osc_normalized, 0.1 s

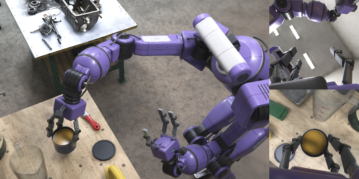R 840 -65 97, 37 19 -91, 45 -89 0, 84. L 505 49 113, 12 -42 90, 93 36 4, 112. Camera 992 798 1335, -30 -58 -76, -88 47 0

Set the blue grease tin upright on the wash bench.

[0.015, -0.004, -0.064, -0.004, -0.004, 0.002, -0.16, 0.000, -0.001, 0.000, 0.000, 0.000, 0.000, -0.74]
